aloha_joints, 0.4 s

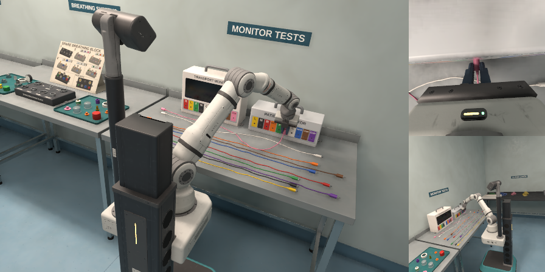R joints 29 37 81 17 42 -38, 692 -295 878, 41 0 -91, -2 -100 -1, 13. Torso joints 351. Base. Camera -748 -417 1557, 82 32 -47, 40 -91 7
[0.498, 0.638, 1.414, 0.295, 0.730, -0.658, 0.12, 0.351, 0.000, 0.000, 0.000]

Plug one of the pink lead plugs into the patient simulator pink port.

[0.500, 0.636, 1.420, 0.296, 0.727, -0.661, 0.22, 0.351, 0.000, 0.000, 0.000]
